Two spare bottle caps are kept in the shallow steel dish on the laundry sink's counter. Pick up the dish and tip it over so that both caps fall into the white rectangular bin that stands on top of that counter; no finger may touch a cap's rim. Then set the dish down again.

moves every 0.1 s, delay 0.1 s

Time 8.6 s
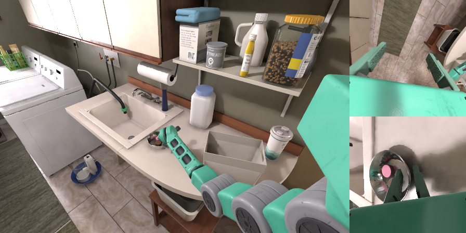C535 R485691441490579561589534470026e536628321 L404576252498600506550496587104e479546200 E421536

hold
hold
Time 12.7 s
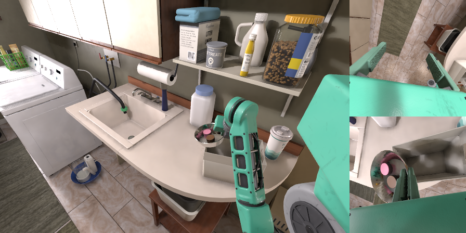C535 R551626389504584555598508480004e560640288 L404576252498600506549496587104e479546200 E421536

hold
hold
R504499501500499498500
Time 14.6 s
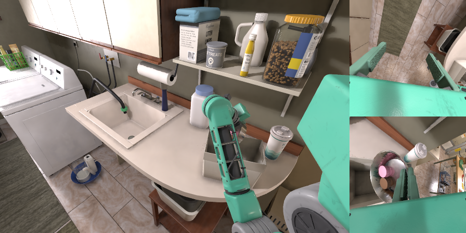C535 R573615396567556548566425494004e555635293 L404576252498600506550496587104e479546200 E421536

R493496501498499481500
R492496502498499480500
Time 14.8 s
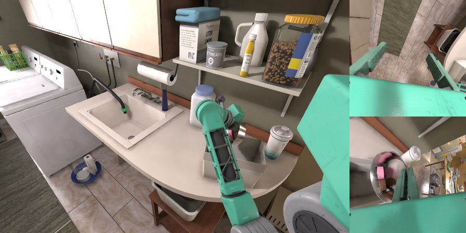C535 R571614396574547548556417495004e554636292 L404576252498600506550496587104e479546200 E421536

R491496501498499480500
R491496501498499480500
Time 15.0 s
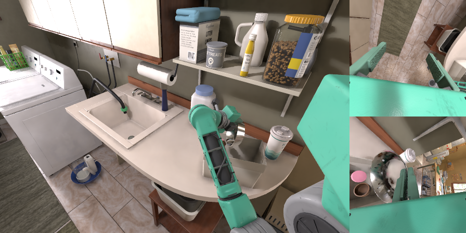C535 R570613397579537548544410497004e554637291 L404576252498600506550496587104e479546200 E421536

R491496501498499480500
R490496501498499481500
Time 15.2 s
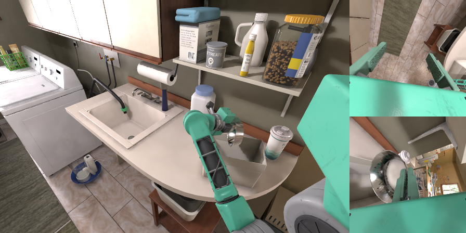C535 R568613397583526549531405498004e554637290 L404576252498600506550496587104e479546200 E421536

R491497501499499483500
R493498501499500487500
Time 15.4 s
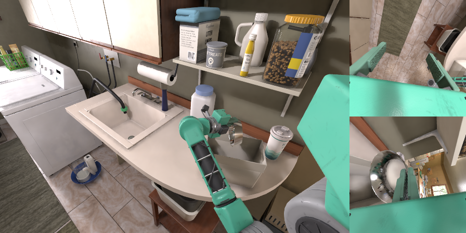C535 R566612397586515549518402499004e554638289 L404576252498600506550496587104e479546200 E421536

R496499501499500491500
hold
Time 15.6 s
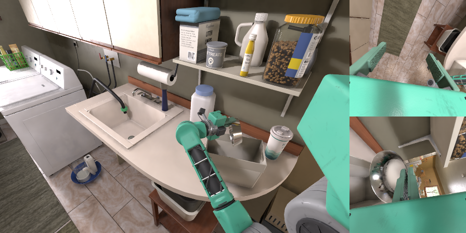C535 R565612397587508549510400499004e554638289 L404576252498600506550496587104e479546200 E421536

R499500500500500498500
hold
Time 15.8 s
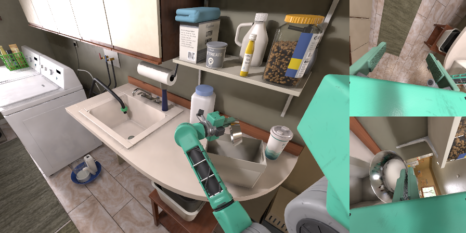C535 R564611397587506549507400500004e554638288 L404576252498600506550496587104e479546200 E421536

hold
hold
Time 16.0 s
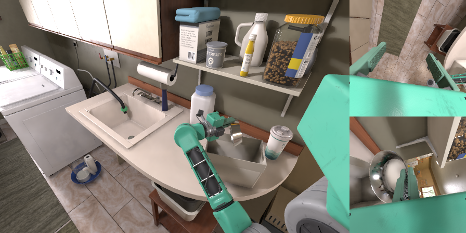C535 R564612397587506549507400500004e554638288 L404576252498600506550496587104e479546200 E421536

R497497503500500502500
R491494507500501505500
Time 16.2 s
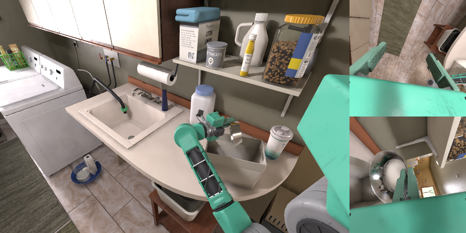C535 R564611397587506549507400500004e553638289 L404576252498600506550496587104e479546200 E421536

R481489513501501509500
R472487519502502513500
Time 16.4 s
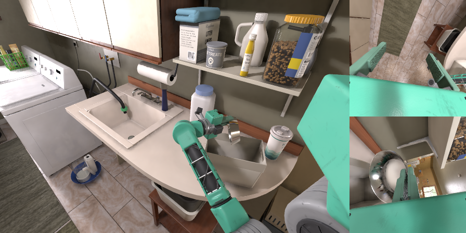C535 R564609402589511545513401499004e550636297 L402575260498600506552496585104e476546205 E421536

R462486526502502517500
R455486531502502520500
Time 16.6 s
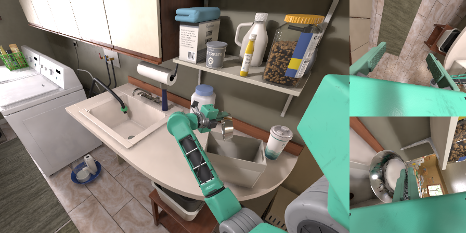C535 R557607407588520544524403497004e545632305 L402575260498600506552496585104e476546205 E421536

R451487533503502521500
R450491533503503522500
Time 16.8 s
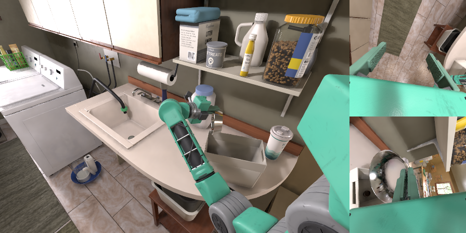C535 R543604410583532545537407495004e538625311 L404575252498600506550496587104e479546200 E421536

R448496533503503522500
R447499533504503523500
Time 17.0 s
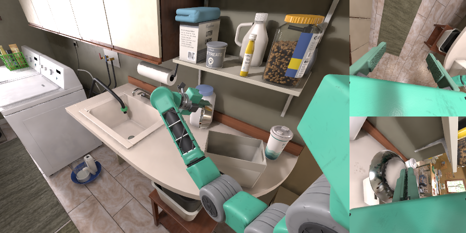C535 R533603417579543544551414493004e531617319 L404576252498600506550496587104e479546200 E421536

R446505533505502525500
R446510534505502527500
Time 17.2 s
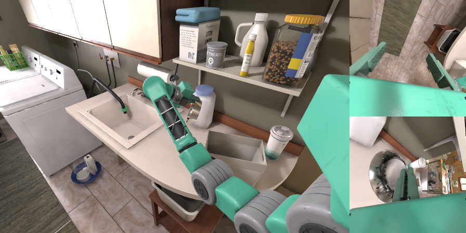C535 R522603423572554543564424489004e526609325 L404576252498600506550496587104e479546200 E421536

R446518533506503529500
R449525531507504531500
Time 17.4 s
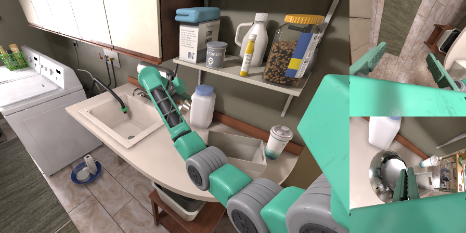C535 R511606429562566544577438485004e522602331 L404575252498600506550496587104e479546200 E421536

R454535526508504532500
R461542522508503532500
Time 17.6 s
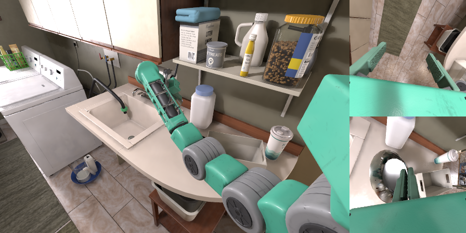C535 R501612435548575545588456480004e521599334 L404576252498600506550496587104e479546200 E421536

R468551518509503531500
R474557514509504531500
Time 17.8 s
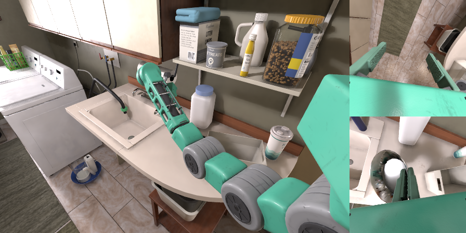C535 R494621438532582548594477476004e523603334 L404576252498600506550496587104e479546200 E421536

R480561509509504529500
R484562507509503527500
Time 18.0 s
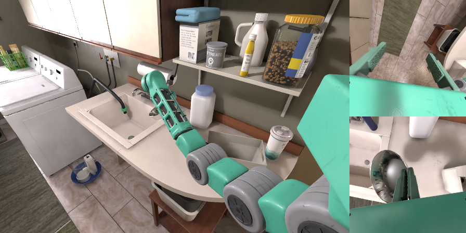C535 R490633440517584552596497472004e526610331 L404576252498600506550496587104e479546200 E421536

R488562505508503523500
R491561503507503520500
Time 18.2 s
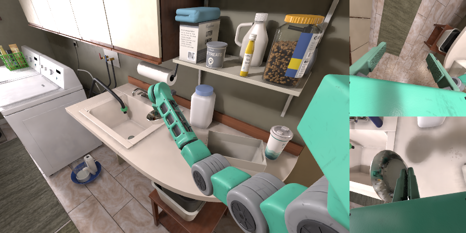C535 R487645441504583555595514471004e530618328 L404576252498600506550496587104e479546200 E421536

R495560502506502516500
R496561501505501512500
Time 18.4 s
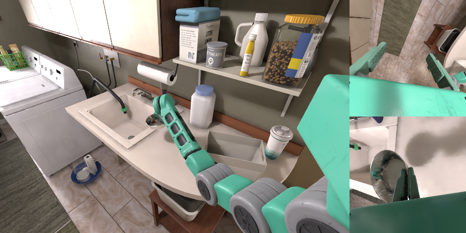C535 R486657442496581558592526470004e534623324 L404576252498600506550496587104e479546200 E421536

R498563500503501508500
R499561500502501505500
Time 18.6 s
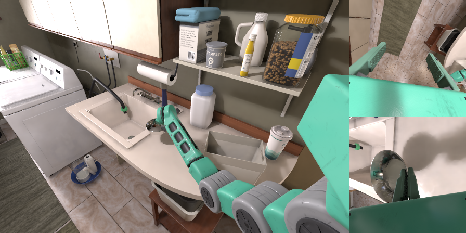C535 R485669442492580560590532470004e536627322 L404576252498600506550496587104e479546200 E421536

R501552500
R501543500
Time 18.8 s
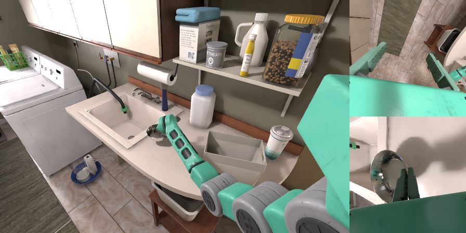C535 R485680442491579560589534469004e536628321 L404576252498600506550496587104e479546200 E421536

R501532500
R501524499
